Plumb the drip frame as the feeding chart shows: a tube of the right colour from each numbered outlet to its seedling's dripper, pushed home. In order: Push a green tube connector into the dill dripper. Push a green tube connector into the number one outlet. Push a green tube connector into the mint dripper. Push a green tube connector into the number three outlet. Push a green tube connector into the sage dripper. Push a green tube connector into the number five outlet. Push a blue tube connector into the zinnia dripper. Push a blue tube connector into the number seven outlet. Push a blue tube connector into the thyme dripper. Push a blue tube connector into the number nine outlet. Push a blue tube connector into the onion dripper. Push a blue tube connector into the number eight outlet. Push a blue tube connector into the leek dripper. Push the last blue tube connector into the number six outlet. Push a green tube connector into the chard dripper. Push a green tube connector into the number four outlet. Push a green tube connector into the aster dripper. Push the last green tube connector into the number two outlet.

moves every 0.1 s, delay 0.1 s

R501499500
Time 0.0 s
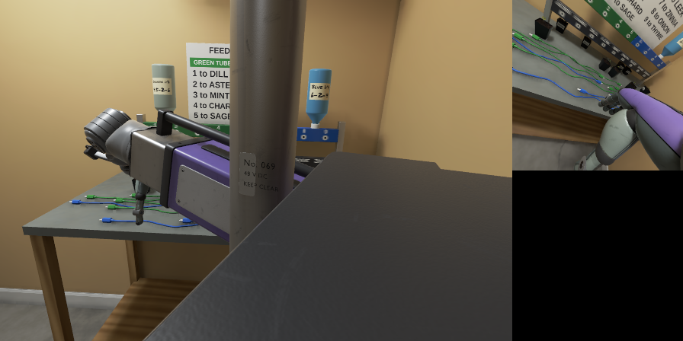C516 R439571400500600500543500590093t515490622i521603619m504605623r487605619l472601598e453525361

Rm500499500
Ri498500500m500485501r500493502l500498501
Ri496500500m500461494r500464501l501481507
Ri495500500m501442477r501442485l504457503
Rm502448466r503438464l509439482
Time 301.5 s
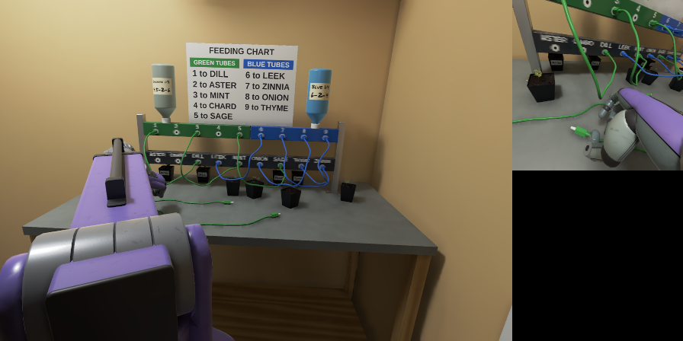C516 R407591466468590530569500572010t518528604i518568605m506536587r491531578l481532570e417547406

R492524508
R496516504
R499508502
R500505500
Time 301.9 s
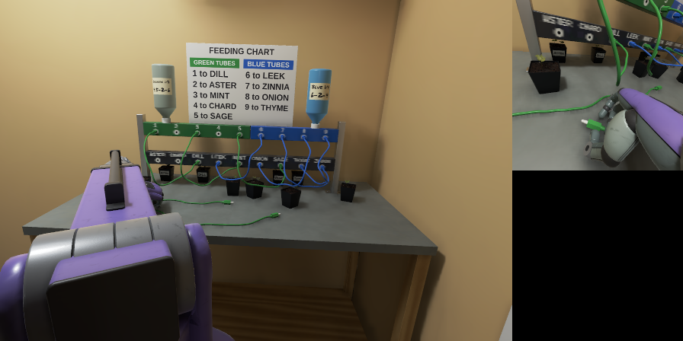C516 R403601469469590531571500571010t518528604i518568605m506536587r491531578l481532570e413556409

hold
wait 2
Rt500504500i500497500
Rt500505500i501496500
hold
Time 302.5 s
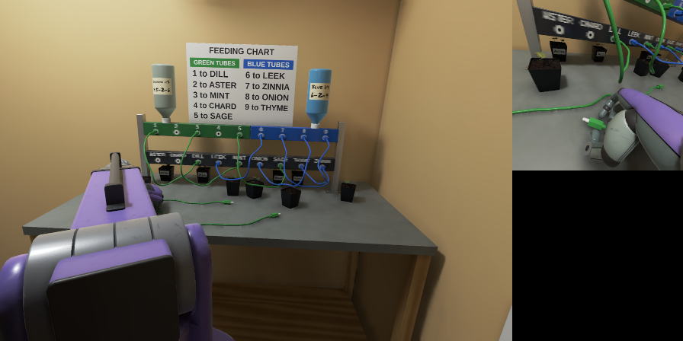C516 R403602469469590531571500571009t518528604i518568605m506536587r491531578l481532570e412557410

R500500500i501496500
Ri500496500
R501500500t500501500i500496499
Rt500502500i500495499
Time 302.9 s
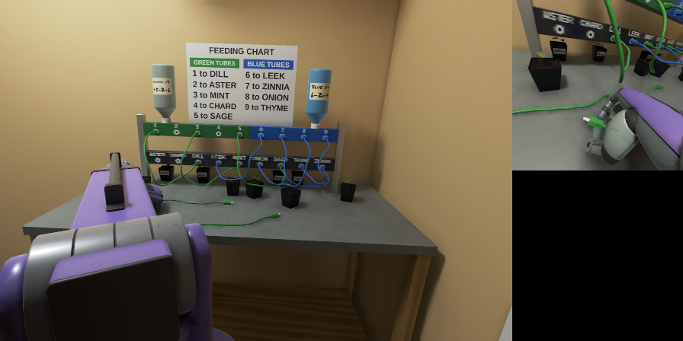C516 R403602470469590530571500571002t518533604i519562605m506536587r491531578l481532570e412557410

Rt500502499
Rt501510495i502490494m500499497r500499497l501500498
Rt502517490i504484488m500498496r500499496l502499496
Rt502518490i504484488m500498496r500499496
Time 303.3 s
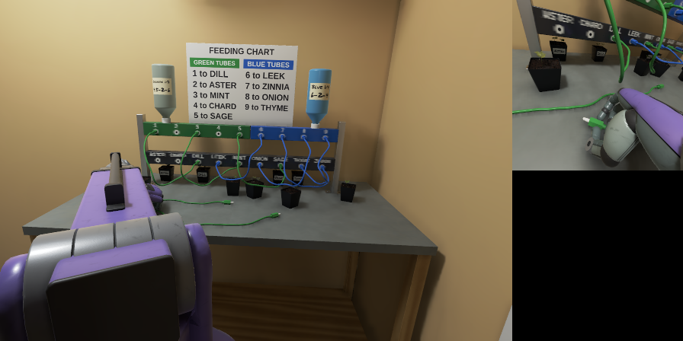C516 R403602470469590530571500571000t518533604i519559604m506536586r491531578l482532570e412557410

Rt501515492i503487492m500498496r500499496l502500496
Rt500510495i501492496m500498496r500499496l502500496
Rt501512494i502491496m500499496r500499496
Rt501514492i503488494m500499496r500499496l501499496
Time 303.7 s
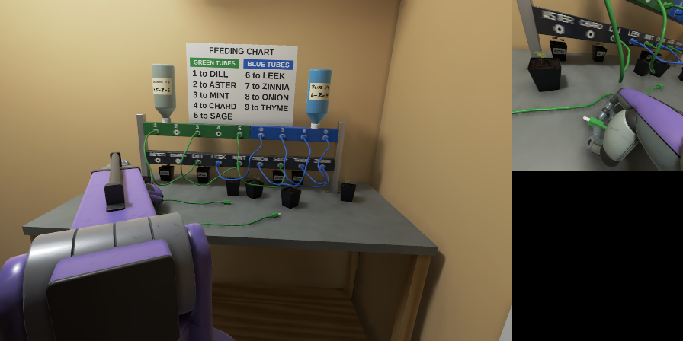C516 R403602470469590530571500571000t518535604i519558603m506534581r492530573l483531564e412557410

Rt501516490i503486491m500499496r500499496l500499496
Rt501517488i504484489m501499496r500499496
Rl501499503
hold
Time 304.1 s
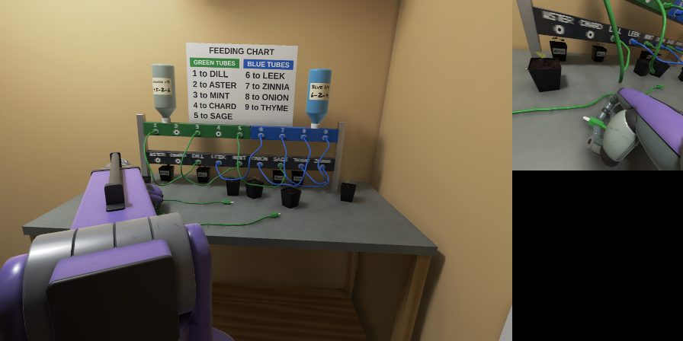C516 R403602469469590530571500571000t518535604i519558603m507532576r492528569l483530559e412557410

Rm500500499
Rl501500503
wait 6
R500495493500502502500
R498488487499504503500
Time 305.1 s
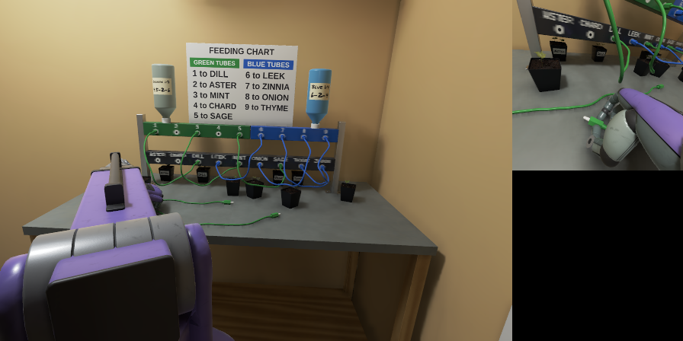C516 R403602469469590530571501571000t519536604i519558603m507532574r492528570l484529562e412557410

R495478481498505503500
R492470477498505503500
R490462475498506504500
R489456475497507504500
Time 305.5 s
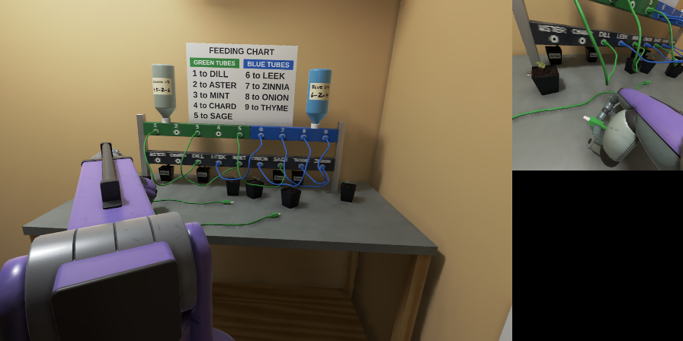C516 R400592461467589531576506565000t518536604i519558603m507532574r492528570l484529562e411549404

R488453477497507504500
R488452479497507504500
R489452482496507504500
R489450484496508504500
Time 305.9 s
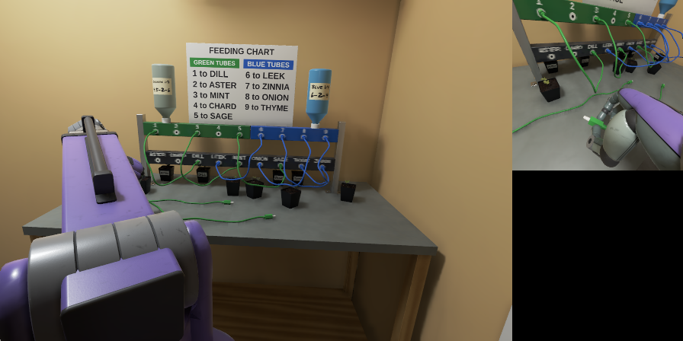C516 R395573451465589531582513556000t518536604i519558603m507532574r492528570l484529562e406533397

R491449490495509505500
R494449499494510507500
R503459517494510508500
R511472533493511509500
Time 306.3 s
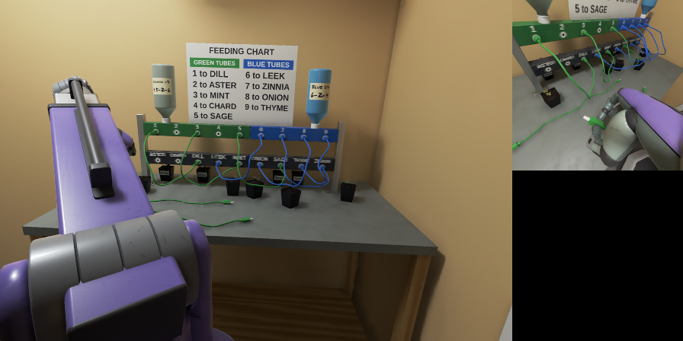C516 R392552449462588529587523543000t518536604i519558603m507532574r492528570l484529562e402513398

R517488544493510510500
R520500548495509509500
R522509547496508508500
R522514545497508508500
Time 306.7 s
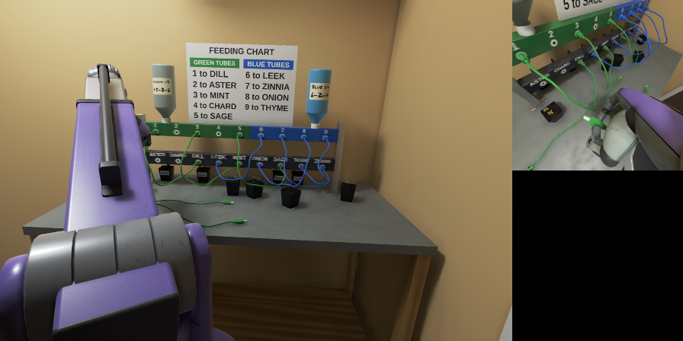C516 R398548467455585526588538527000t518536604i519558603m507532574r492528570l484529562e407504419

R522518543498509508500
R522520543498510507500
R521523542499511507500
R520525540500512508500
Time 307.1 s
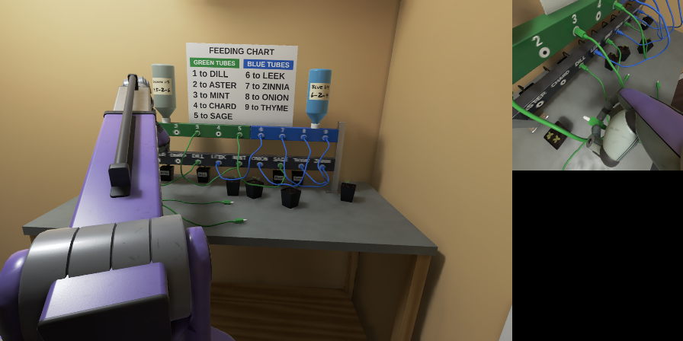C516 R407558489449581530586550512000t519536605i519558603m507532574r492528570l484529562e417511444

R519528538500512507500
R518530536500511505500
R514526531500507503500
R510521525501504502500
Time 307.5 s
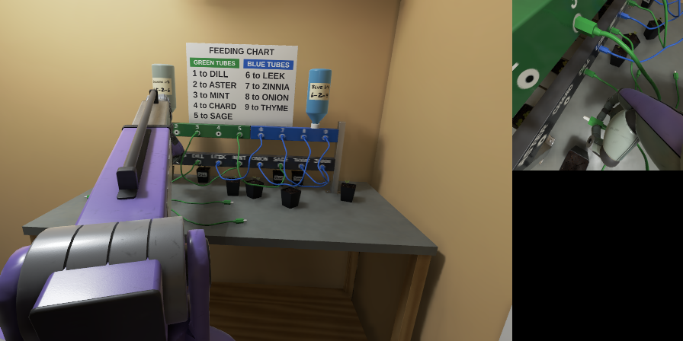C516 R413569504447577536582557499000t519536605i519558603m507532574r492528570l484529562e422519457

R507515518
R505508511
R503503505500500499500
hold
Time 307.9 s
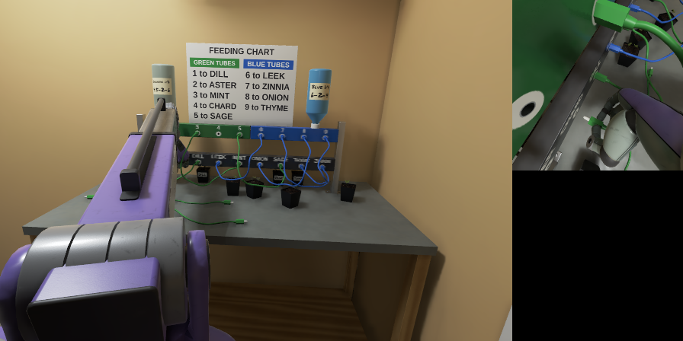C516 R416575511447576538581558498000t519536605i519558603m507532574r492528570l484529562e425525465

R500499499
hold
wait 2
R500498498
hold
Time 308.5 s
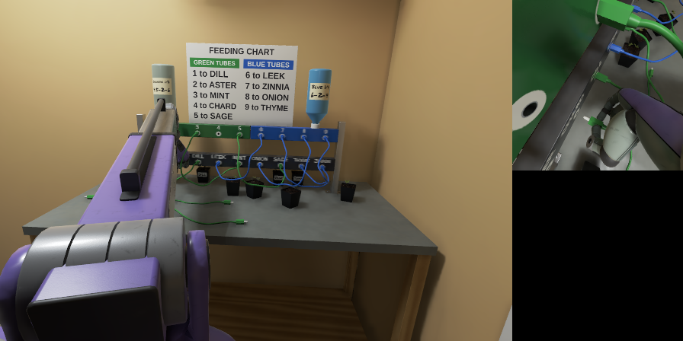C516 R416575512448576538582557498000t519536605i519558603m507532574r492528570l484529562e424525466

hold
hold
R501498500
R501498502502500500500
R501499504503500500500
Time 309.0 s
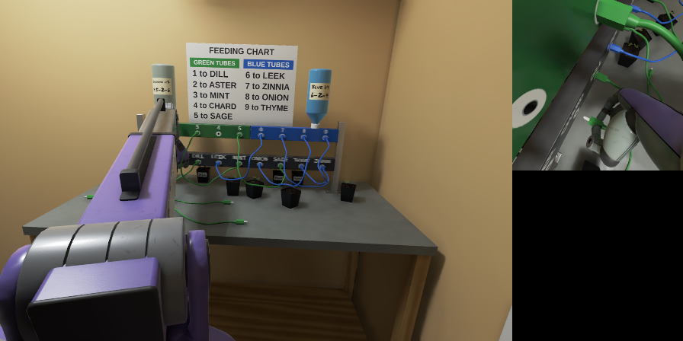C516 R415575512448576538582557498000t519536605i519558603m507532574r492528570l484529562e424525466

R501499504504500500500
R501499504504500500500
R501498504
R501498503
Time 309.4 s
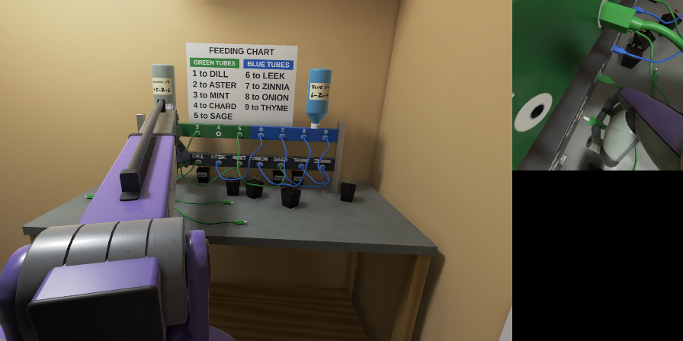C516 R416575514448574541582557501000t519536605i519558603m507532574r492528570l484529562e424526465

R501499503
R501499503
R501499503
R501498503
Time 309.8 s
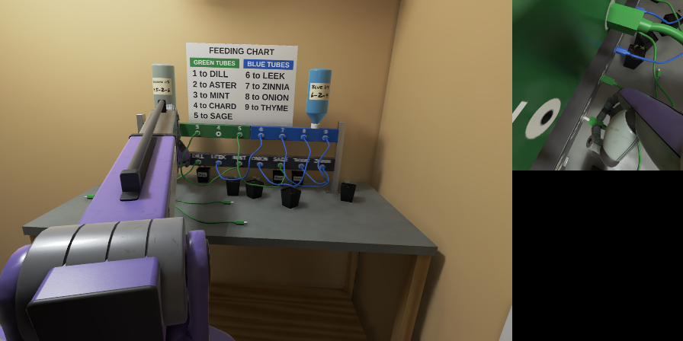C516 R416575516448574542582557501000t518536605i519558603m507532574r492528570l484529562e424526467

hold
hold
hold
R500498502
R499498502
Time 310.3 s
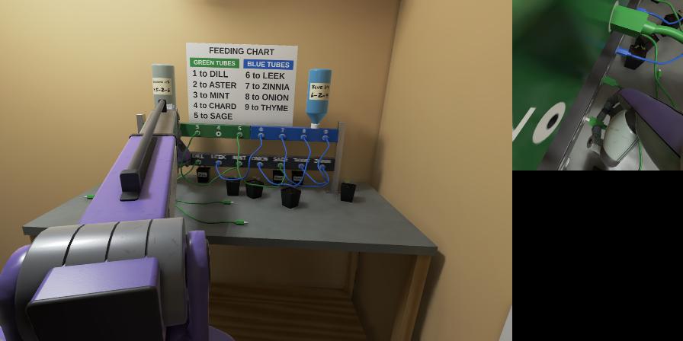C516 R416575516448574542582557501000t518536604i519558603m507532574r492528570l484529562e424526467

R498498504
R499498505
R499498506
R499498507
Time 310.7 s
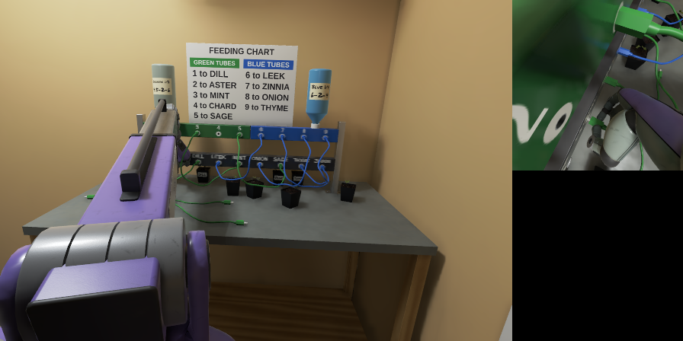C516 R416574517448574542582557501000t518536604i519558603m507532574r492528570l484529562e424526469

R499499508
R499499509
R499499508
hold
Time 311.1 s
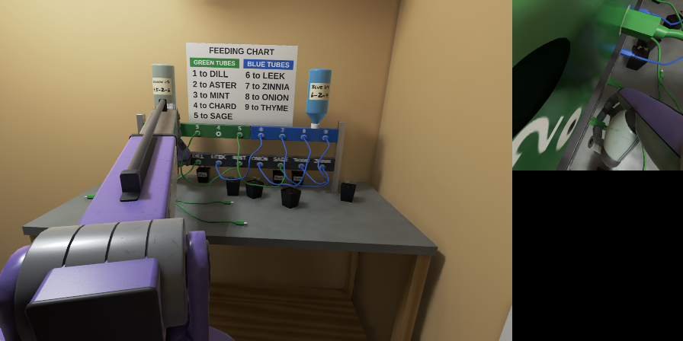C516 R416574519448574542582557500000t516537604i519558603m507532574r492528570l484529562e424526471

hold
R500499501t502510493i502490494r500500498l500500501
R500499498500500500500t500502499i500498499r500500499l500500501
R500498498t500499500i500501500r499500500l501500500
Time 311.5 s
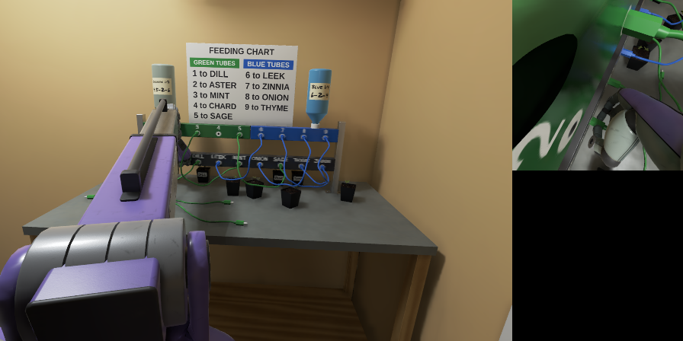C516 R416574519448574542582557501000t517537604i519559603m507532574r492528570l484529562e424526470

R501498498r499500500l501500500
R502497498t500499500i500501500r500500499
R502495497t500498500r500500499
R504492495t499495500i499504500
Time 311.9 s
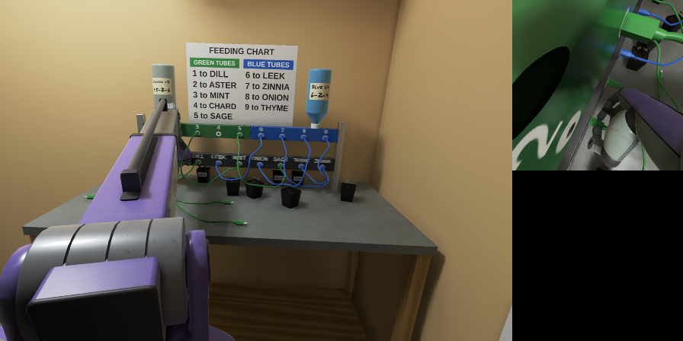C516 R416574519448574542582557500000t516535604i519561603m507532574r492528571l484529561e425525470

R506491493t500493499i499506501m500501503r500501503l499501504
R505493495t501494500m499502506r500502505
Rt501497500l499503506
Rt501499500i500501501r499502504l500502505
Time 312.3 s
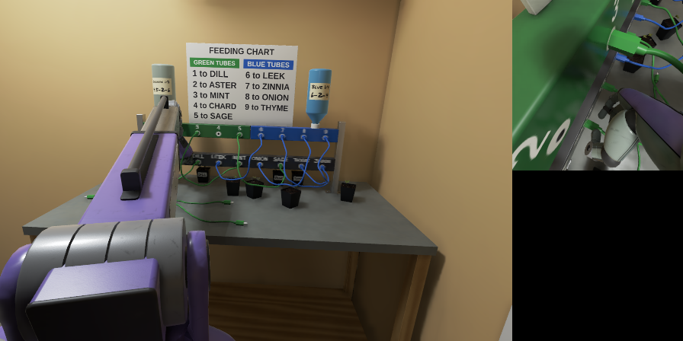C516 R418571517448574542582557500007t517528604i518566604m507534578r492530574l483530565e426523468

Ri500501501m500501503l500502505
R500498497m500501503l500501502
R499492491500502498500m500501503r500500501l500501502
R497483484500504496500m500501503
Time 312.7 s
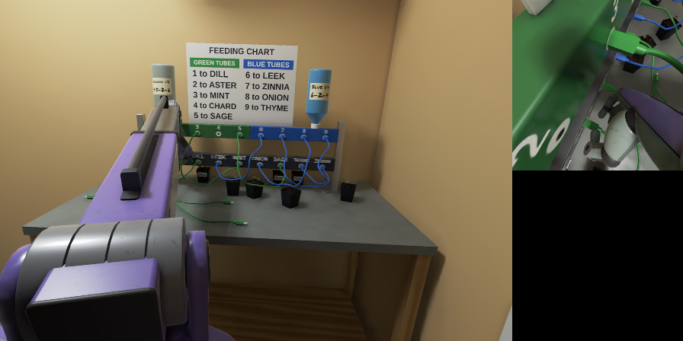C516 R418571517448574542582557500008t517528604i518568605m506535582r491531578l482532569e426523468

R494474477500507494500m500501503
R493468472500509492500m500501503
R491463468500512492500m500501503
R493459466500515492500
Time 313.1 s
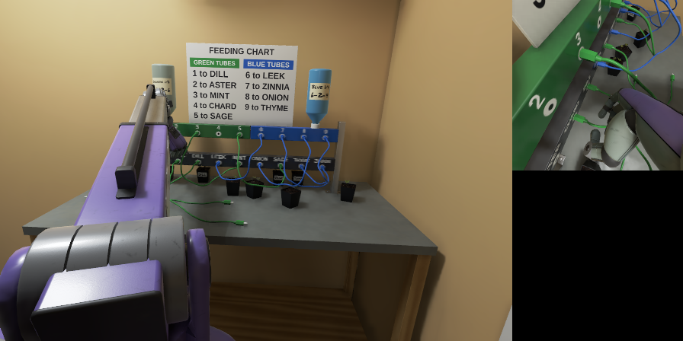C516 R416560507461579548587549491009t517528604i518568605m506536585r491531579l482532570e419515460

R498458465500516492500
R505462466500517493500
R518469467500518494500
R531477469500517495500
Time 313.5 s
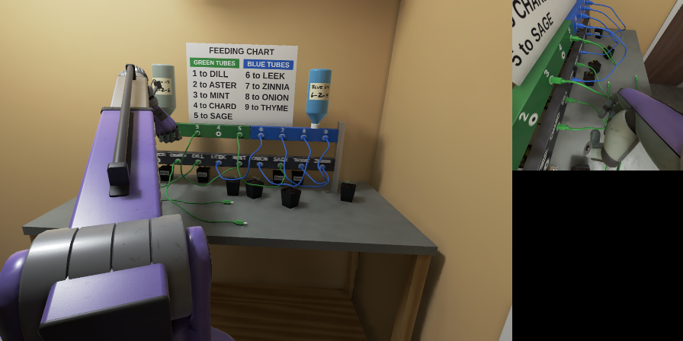C516 R417544493481581555587540470009t517528604i518568605m506536587r491531579l482532570e410502449

R541487473500514496500
R547496476500512497500
R550502478499511497500
R550506480499509498500
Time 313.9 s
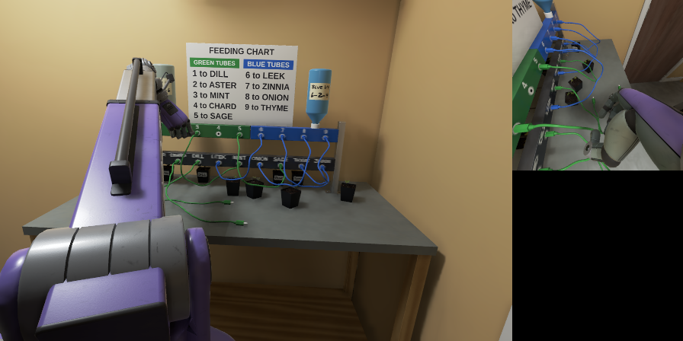C516 R436540482497582558581536454009t517528604i518568605m506536587r491531579l482532570e418498442

R551509481499509498500
R551512482499509498500
R550513483499508498500
R549514482499508498500
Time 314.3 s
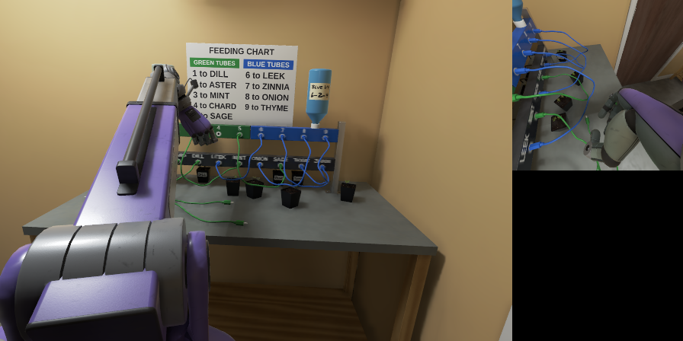C516 R457544475506582557575533444009t517528604i518568605m506536587r491531579l482532570e434503437

R549515482498509498500
R549517482498510498500
R547517482498510498500
R546518481498510497500
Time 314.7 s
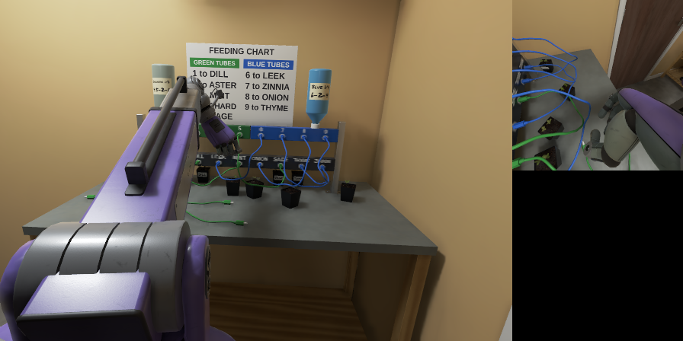C516 R479551469515583554568531434009t517528604i518568605m506536587r491531579l482532570e450509434

R546519480497511497500
R546519479496512498500
R544519479496513498500
R544520478496514498500
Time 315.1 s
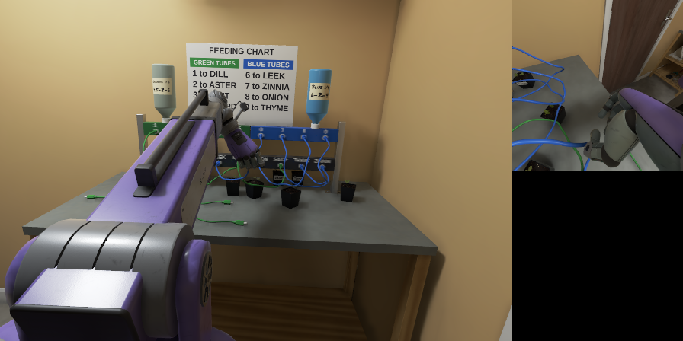C516 R499560461526585547557525422009t517528604i518568605m506536587r491531579l482532570e464517433

R544521477495515499500
R543521477495515499500
R543521475495515499500
R542520475495514499500
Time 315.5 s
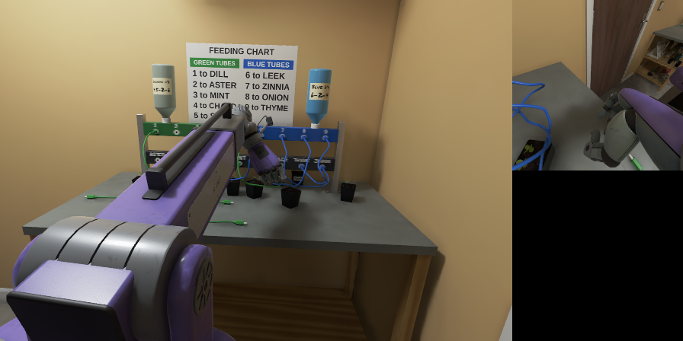C516 R518569451536587534540519410009t517528604i518568605m506536587r491531579l482532570e480525434

R542520474495515499500
R542520473494515500500
R542518472495514500500
R542516472495512500500
